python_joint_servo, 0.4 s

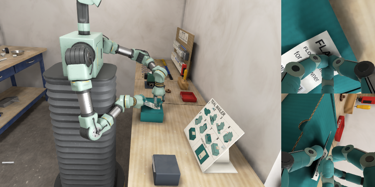R joints 6 15 -50 117 20 -46 46, 401 100 113, 60 72 -35, 54 -4 84, 15, tips 0 -17 147, 13 7 146, -13 7 147. L joints 71 25 -91 94 -139 98 39, 487 98 90, 1 0 -100, 100 -2 1, 0, tips 0 7 146, 6 -3 147, -5 -4 147. Torso joints 463. Base. Camera 294 -1084 721, 5 91 -42, 100 -3 6
right.servo_j([0.109, 0.268, -0.878, 2.046, 0.347, -0.803, 0.801])
right.gripper.move(0.015)
right.move_thumb(0.000, -0.017, 0.147)
right.move_index(0.013, 0.007, 0.146)
right.move_middle(-0.013, 0.007, 0.147)
left.servo_j([1.236, 0.443, -1.594, 1.639, -2.418, 1.708, 0.687])
left.gripper.move(0.000)
left.move_thumb(0.000, 0.007, 0.146)
left.move_index(0.006, -0.003, 0.147)
left.move_middle(-0.005, -0.004, 0.147)
torso.move(0.463)
base.move(0.000, 0.000, 0.000)

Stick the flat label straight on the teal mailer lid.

right.servo_j([0.089, 0.267, -0.880, 2.065, 0.340, -0.812, 0.803])
right.gripper.move(0.014)
right.move_thumb(0.000, -0.015, 0.146)
right.move_index(0.012, 0.007, 0.146)
left.servo_j([1.211, 0.436, -1.601, 1.608, -2.423, 1.684, 0.677])
left.gripper.move(0.003)
left.move_thumb(0.000, -0.004, 0.141)
left.move_index(-0.011, 0.006, 0.137)
left.move_middle(0.010, 0.006, 0.137)
